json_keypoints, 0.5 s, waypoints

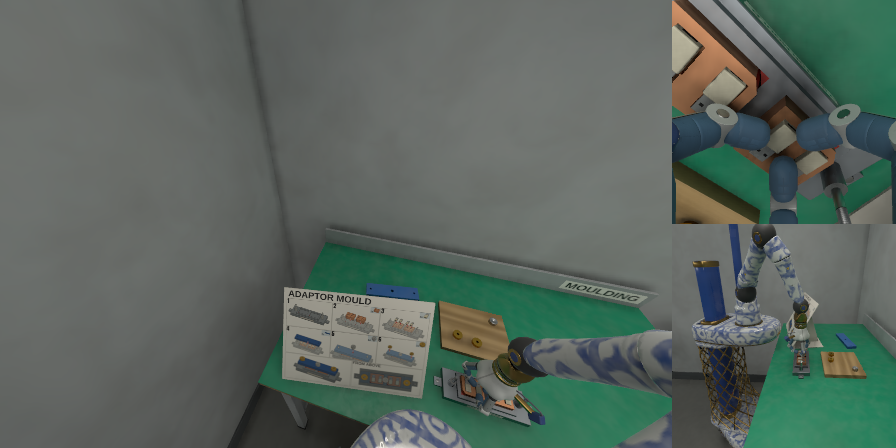R 377 -72 44, -1 3 -100, -48 88 3, 20, tips 0 -18 132, 15 8 132, -16 9 133. Base. Camera 15 192 813, 68 37 -63, 48 -88 0
{"arm": {"points": [377.8, -75.3, 164.3, 386.4, -89.0, 43.7, 367.3, -54.1, 45.0], "thumb": [0.0, -18.0, 132.4], "index": [15.2, 8.3, 131.7], "middle": [-16.1, 8.9, 132.7]}, "base": [0.0, 0.0, 0.000]}

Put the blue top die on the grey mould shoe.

{"arm": {"points": [376.9, -72.2, 192.0, 386.2, -89.5, 71.9, 366.8, -54.1, 72.1], "thumb": [0.0, -17.9, 132.5], "index": [15.8, 8.9, 132.4], "middle": [-16.6, 8.5, 132.6]}, "base": [0.0, -0.1, 0.000]}
